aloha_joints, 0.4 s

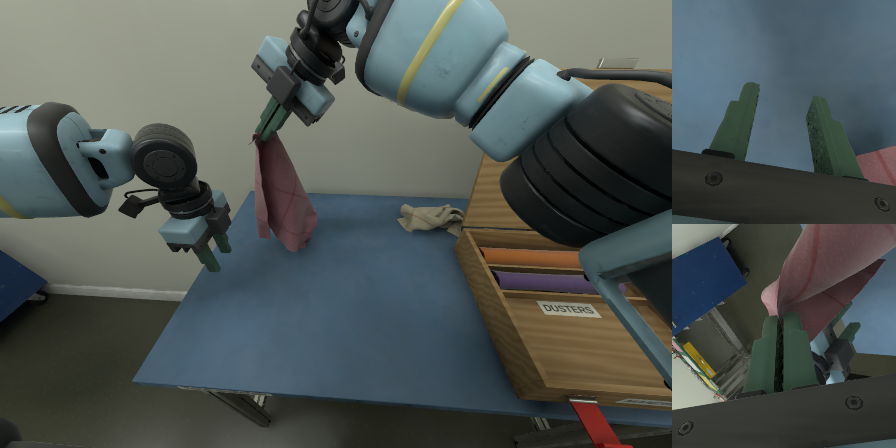R joints 134 -7 -75 44 -68 74 69, 594 164 310, 6 65 -75, -24 -72 -65, 2. L joints 144 52 -113 112 103 -82 -34, 471 261 107, -1 0 -100, 100 0 -1, 37. Torso joints 381. Base. Head 5 42. Camera 207 7 450, 74 6 -67, 9 -100 0
[2.506, 0.910, -1.978, 1.959, 1.799, -1.425, -0.593, 0.34, 2.333, -0.116, -1.306, 0.771, -1.187, 1.298, 1.205, 0.02, 0.381, 0.000, 0.000, 0.000, 0.086, 0.732]

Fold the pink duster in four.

[2.506, 0.909, -1.978, 1.959, 1.799, -1.426, -0.592, 0.34, 2.291, -0.088, -1.347, 0.834, -1.184, 1.333, 1.295, 0.00, 0.381, 0.000, 0.000, 0.000, 0.084, 0.732]
